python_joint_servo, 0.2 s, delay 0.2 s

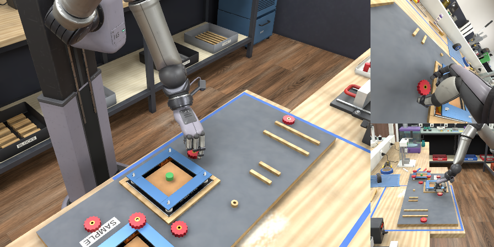R joints 140 11 -4 120 61 29 -33, 471 -267 41, 0 0 -100, 72 -70 0, 32, tips 13 8 105, 13 69 105, 5 37 63, -8 34 55. Torso joints 778. Camera 690 -921 660, -28 74 -61, 94 35 0
arm.servo_j([2.446, 0.192, -0.064, 2.103, 1.070, 0.501, -0.578])
arm.gripper.move(0.032)
arm.move_thumb(0.013, 0.008, 0.105)
arm.move_index(0.013, 0.069, 0.105)
arm.move_middle(0.005, 0.037, 0.063)
arm.move_ring(-0.008, 0.034, 0.055)
torso.move(0.778)

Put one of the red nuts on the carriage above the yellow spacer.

arm.servo_j([2.411, 0.210, -0.052, 2.095, 1.027, 0.526, -0.542])
arm.gripper.move(0.025)
arm.move_thumb(0.013, 0.012, 0.105)
arm.move_index(0.013, 0.062, 0.105)
